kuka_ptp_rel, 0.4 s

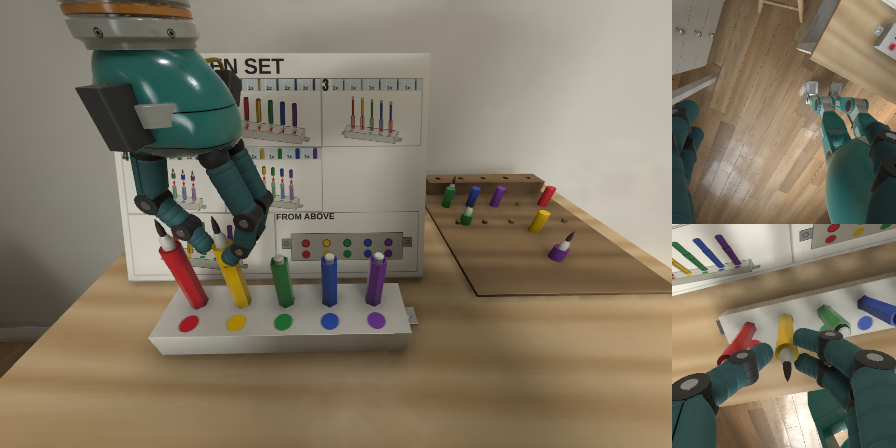R joints 87 33 -76 102 84 -86 -152, 393 -7 128, 0 0 -100, -54 -84 0, 16, tips 0 -18 145, 12 15 147, -12 16 147. L joints 6 129 23 107 -47 94 -60, 313 358 418, 0 -1 -100, 1 -100 1, 126, tips 0 75 145, 12 -74 147, -12 -74 147. Torso joints 486. Base. Head -24 37. Camera 188 -35 277, 73 -33 -60, -41 -91 0

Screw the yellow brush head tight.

R: GRIP(0.0)
R: SET_thumb({thumb_x 0.0, thumb_y 12.0, thumb_z -4.3})
R: SET_index({index_x 0.0, index_y -9.7, index_z -3.3})
R: SET_middle({middle_x 0.0, middle_y -9.6, middle_z -3.1})
